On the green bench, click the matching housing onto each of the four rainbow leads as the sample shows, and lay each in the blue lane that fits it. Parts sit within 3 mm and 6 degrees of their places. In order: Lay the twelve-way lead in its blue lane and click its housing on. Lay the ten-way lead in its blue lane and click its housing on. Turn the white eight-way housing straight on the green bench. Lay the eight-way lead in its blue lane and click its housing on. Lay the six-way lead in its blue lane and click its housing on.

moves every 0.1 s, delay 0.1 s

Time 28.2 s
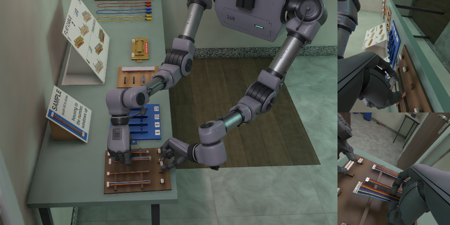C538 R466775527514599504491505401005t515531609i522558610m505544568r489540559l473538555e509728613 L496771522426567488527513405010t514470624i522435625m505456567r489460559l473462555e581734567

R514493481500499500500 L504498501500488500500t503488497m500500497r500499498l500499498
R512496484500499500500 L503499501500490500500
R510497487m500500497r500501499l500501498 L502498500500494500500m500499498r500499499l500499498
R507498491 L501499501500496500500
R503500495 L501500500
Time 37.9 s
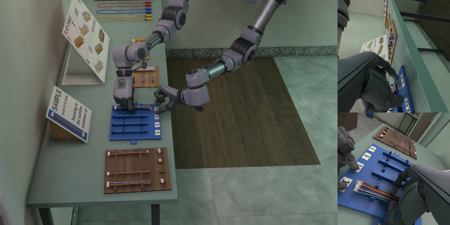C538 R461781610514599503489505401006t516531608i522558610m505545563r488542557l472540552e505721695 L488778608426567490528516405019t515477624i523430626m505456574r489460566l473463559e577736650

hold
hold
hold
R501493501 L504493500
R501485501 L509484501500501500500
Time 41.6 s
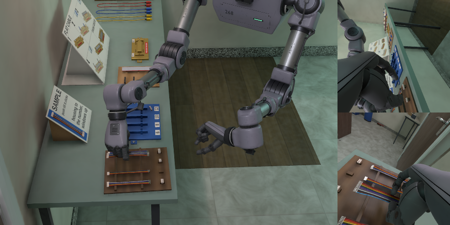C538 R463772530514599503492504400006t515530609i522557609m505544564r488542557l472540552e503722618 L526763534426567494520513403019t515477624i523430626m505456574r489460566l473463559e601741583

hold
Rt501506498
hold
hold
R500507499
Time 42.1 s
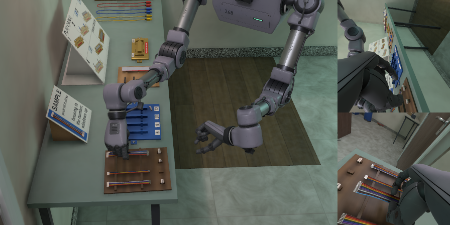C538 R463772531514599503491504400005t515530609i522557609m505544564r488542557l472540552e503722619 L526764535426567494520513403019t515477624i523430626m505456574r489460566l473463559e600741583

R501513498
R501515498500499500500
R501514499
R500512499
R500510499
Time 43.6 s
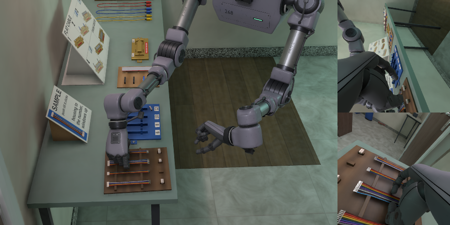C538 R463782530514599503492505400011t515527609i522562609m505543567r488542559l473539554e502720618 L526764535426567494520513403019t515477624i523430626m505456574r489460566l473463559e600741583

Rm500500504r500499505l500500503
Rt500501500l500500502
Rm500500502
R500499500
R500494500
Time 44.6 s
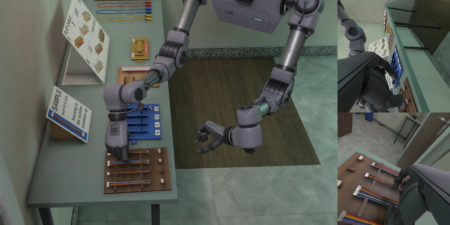C538 R462772532511599503493503400020t515522608i523571610m505543574r489540566l473538560e503723619 L526764535426567494520513403019t515477624i523430626m505456574r489460566l473463559e600741583

R497500534497495515500
R496501536497494516500
R495501535496494516500
R495502536496495516500
R496503536497495516500
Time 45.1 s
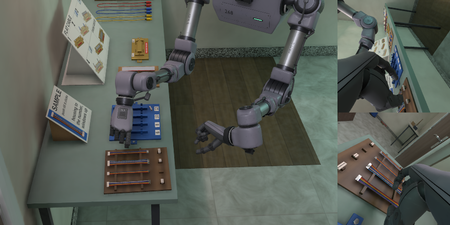C538 R460771548485599496502496400021t515522608i523571610m505543574r489540566l473538560e513740635 L526764535426567494520513403019t515477624i523430626m505456574r489460566l473463559e600741583

R496502535497494517500
R495501533497495516500
R495502532497495515500
R496502528497496513500
R497502522498497510500
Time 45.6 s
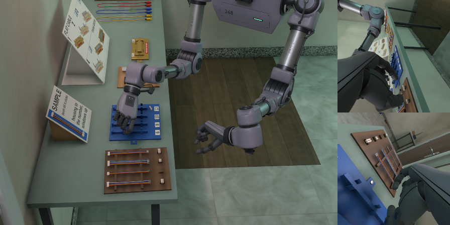C538 R456772568455588486515492401021t515522608i523571610m505543574r489540566l473538560e522751654 L526764535426567494520513403019t515477624i523430626m505456574r489460566l473463559e600741583

R497501516499497507500
R498501511499498505500
R499500507499499504500
R500501504
hold
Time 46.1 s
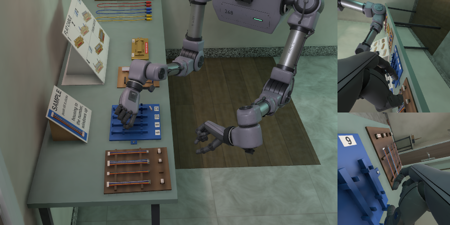C538 R455772575446582482519491402021t515522608i523571610m505543574r489540566l473538560e525754664 L526764535426567494520513403019t515477624i523430626m505456574r489460566l473463559e600741583

R499500500
hold
hold
B499500500
B492500500
B479501500
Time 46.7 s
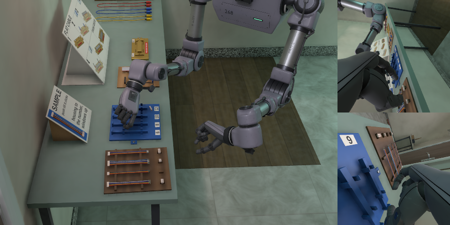C538 R454772575446582482519491402021t515522608i523571610m505543574r489540566l473538560e525754664 L526764535426567494520513403019t515477624i523430626m505456574r489460566l473463559e600741583

B464502501
B451503501
B444504501
B442504501
B444504501
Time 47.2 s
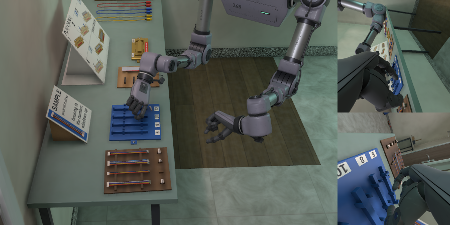C538 R466772591446582482519492402021t515522608i523571610m505543574r489540566l473538560e536754681 L538764552426567494520513403019t515477624i523430626m505456574r489460566l473463559e612741600

B449504501
B460503500
B474502500
B489501500
hold
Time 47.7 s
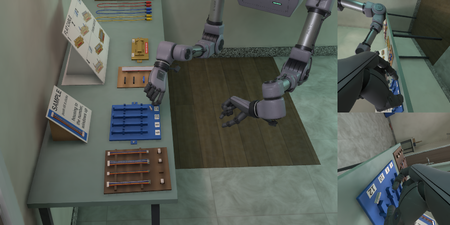C538 R481772612446582482520492402021t515522608i523571610m505543574r489540566l473538560e550754701 L552764572426567494521513403019t515477624i523430626m505456574r489460566l473463559e626741620

hold
hold
hold
hold
hold
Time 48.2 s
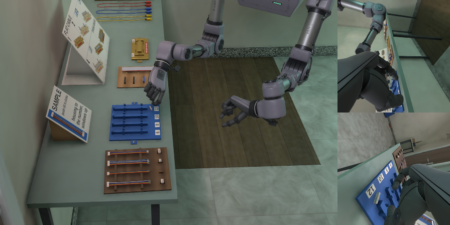C538 R480772611446582482520491402021t515522608i523571610m505543574r489540566l473538560e550754701 L552764572426567493521513403019t515477624i523430626m505456574r489460566l473463559e626741620

R499507498
R498515497500501500500
R499517497
R499515498
R499513499
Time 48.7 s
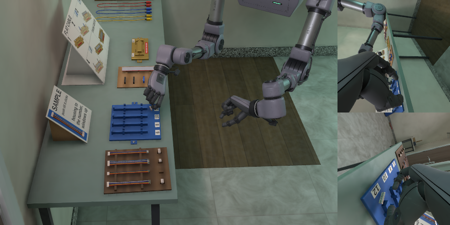C538 R480777610446582482519492402021t515522608i523571610m505543574r489540566l473538560e550754701 L552764572426567493521513403019t515477624i523430626m505456574r489460566l473463559e626741620

R500510500
R500506500
hold
hold
hold
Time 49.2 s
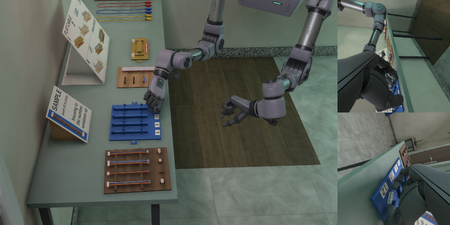C538 R480781610446582482519491402021t515522608i523571610m505543574r489540566l473538560e551755702 L552764572426567493521513403019t515477624i523430626m505456574r489460566l473463559e626741620

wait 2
R500501500
R500502500
R500503500
R500503500
R500503500
R501504500
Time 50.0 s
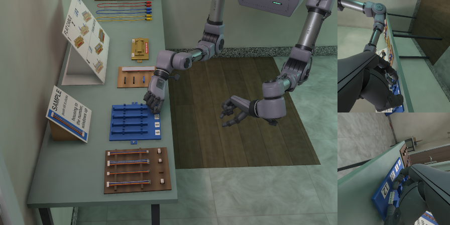C538 R480782610446582482519491402020t515522608i523571609m505543574r489540566l473538560e551755702 L552764572426567493521513403019t515477624i523430626m505456574r489460566l473463559e626741620

R500500500
Ri500501501
Ri500501501
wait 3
Rt501504500i500497500
Rt500505500i499495500
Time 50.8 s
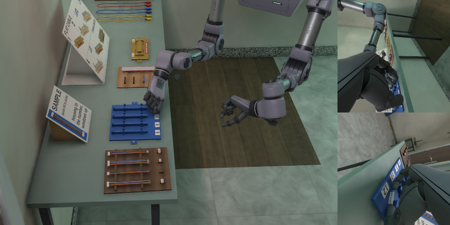C538 R480782610446582482519491402021t515521608i523571609m505543574r489540566l473538560e551755702 L552764572426567493521513403019t515477624i523430626m505456574r489460566l473463559e626741620

hold
Ri500495500
Rt500501500i499496500
Rt500501500i499496500
Rt500498500i500499500
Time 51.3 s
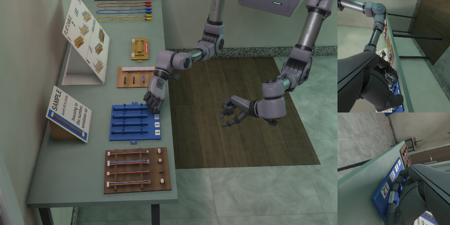C538 R480782610446582482519491402013t515526608i523565609m505543574r489540566l473538560e551755702 L552764572426567493521513403019t515477624i523430626m505456574r489460566l473463559e626741620

Rt501501499i500498499m500500498r500500498l500500498
R500501500t501503499m500500497r500500497
Rt501505499i500496499m500500497l500500497
R500501500t500503500i500497500m500500497r500500497
Ri500498500m500500497r500500497l500500498
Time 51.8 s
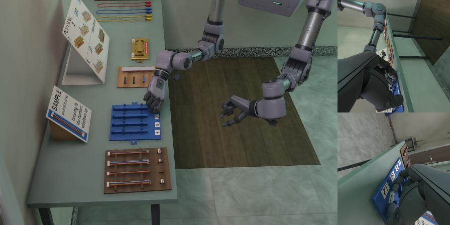C538 R480782610446582482519491402012t516526608i522563609m505543571r489540563l473538557e551755702 L552764572426567493521513403019t515477624i523430626m505456574r489460566l473463559e626741620

Rm500500497l500501498
Rr500501499
Rt501503499m500501498r500501499
Ri500497499l500500499
Rt501505498i500496499m500501498r500501498
Rm500500498l500501498
hold
Rr500500499
Rm500500499
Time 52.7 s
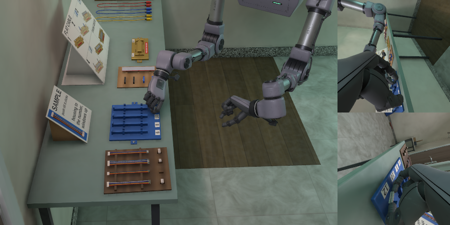C538 R480782610446582482519491402011t515527608i522563609m505544565r488542558l472540553e551755702 L552764572426567493521513403019t515477624i523430626m505456574r489460566l473463559e626741620

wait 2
R502497501
R504493502
R504486501t501503499
R502481500t501502500i500497499m500500501r500500501
R502479497500501498500m500500502l500499501
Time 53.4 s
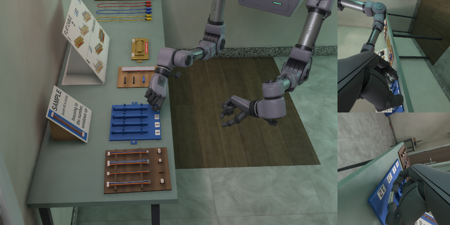C538 R481778610446582482519491402011t515527608i522563609m505544565r488542558l472540553e552755701 L552764572426567494521513403019t515477624i523430626m505456574r489460566l473463559e626741620

R502480495501501495500r500499502
R502487493503502490500t500503499m500500502l500499502
R501493491504503485500
R501496490504503482500
R502498490504503482500
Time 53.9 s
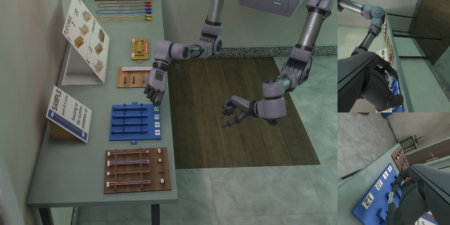C538 R483771607460591488514493401012t515527608i522563609m505544567r488541560l473538555e547753695 L552764572426567493521513403019t515477624i523430626m505456574r489460566l473463559e626741620

R503499490504503482500
R503499489504503482500
R502499489504504482500
R502499489504504481500
R502500489504503482500
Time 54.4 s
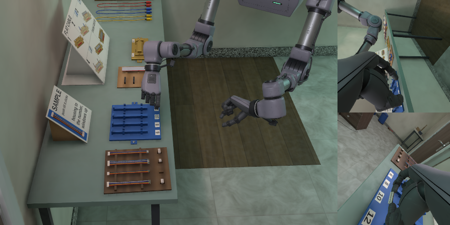C538 R485771601492600497506497400012t515527608i522563609m505544567r488541560l473538555e536747686 L552764572426567493521513403019t515477624i523430626m505456574r489460566l473463559e626741620

R502500489504503482500
R502500489504503482500
R502500489504503482500
R503500489504503482500
R502500489504504483500
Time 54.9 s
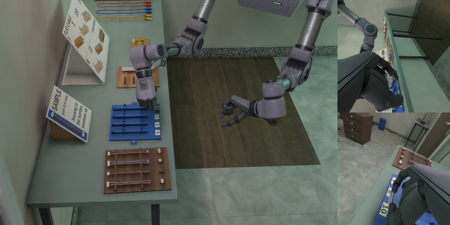C538 R488771596526596504500504400012t515527608i522563609m505544567r488541560l473538555e525740679 L552764572426567493521513403019t515477624i523430626m505456574r489460566l473463559e626741620

R502501489504504482500
R503501490504503482500
R502501491503503484500
R502501491503503486500
R502501493503502489500
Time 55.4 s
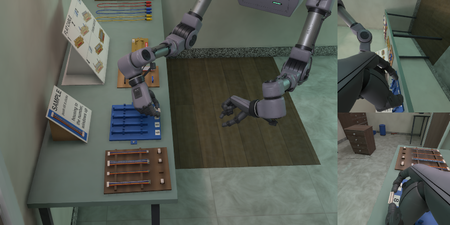C538 R490771591556583508497512401012t515527608i522563609m505544567r488541560l473538555e516731672 L552764572426567493521513403019t515477624i523430626m505456574r489460566l473463559e626741620

R502501494502502491500
R501500497501501495500
R500500499500501498500
R500500499500500499500
R500501499500500498500
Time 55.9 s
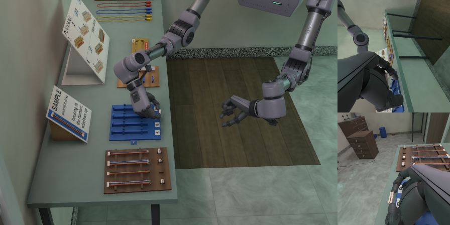C538 R491771588565575509496515401012t515527608i522563609m505544567r488541560l473538555e513725668 L552764572426567493521513403019t515477624i523430626m505456574r489460566l473463559e626741620

hold
hold
hold
hold
B507500500
B519499500
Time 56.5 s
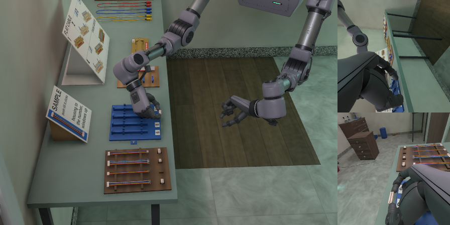C538 R491771588566574509496515401012t515527608i522563609m505544567r488541560l473538555e512724668 L552764572426567493521513403019t515477624i523430626m505456574r489460566l473463559e626741620

B532498500
B544498499
B554498499
B560497499
B563497499
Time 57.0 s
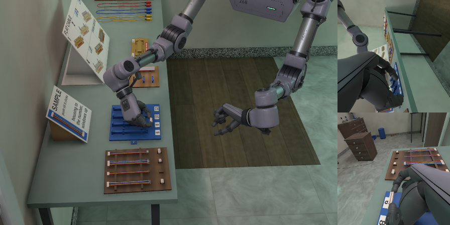C538 R483771576566574509496515401012t515527608i522563609m505544567r488541560l473538555e502725653 L544764560426567494520513403019t515477624i523430626m505456574r489460566l473463559e616741605

B562497499
B560497499
B554497500
B545498500
B533499499
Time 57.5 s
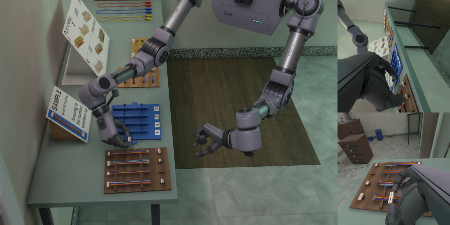C538 R462771545566574508496515401012t515527608i522563609m505544567r488541560l473538555e484725626 L523763529426567494520513403019t515477624i523430626m505456574r489460566l473463559e598741578

B521499499
hold
hold
hold
hold
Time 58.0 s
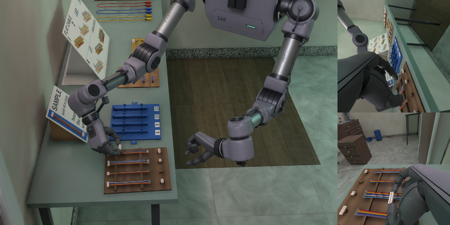C538 R456771537566574508496515401012t515527608i522563609m505544567r488541560l473538555e479724617 L517763520426567494520513403019t515477624i523430626m505456574r489460566l473463559e592741569

hold
hold
hold
hold
hold
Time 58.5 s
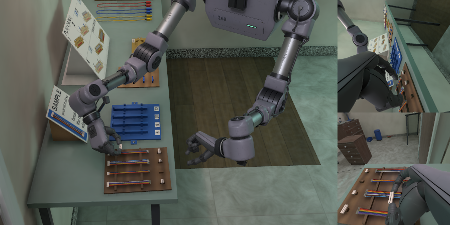C538 R457771538566574508496515401012t515527608i522563609m505544567r488541560l473538555e479724617 L518764521426567494520513403019t515477624i523430626m505456574r489460566l473463559e592741569

R506500497
R514501494
R525503489
R534504483500499500500
R540504480
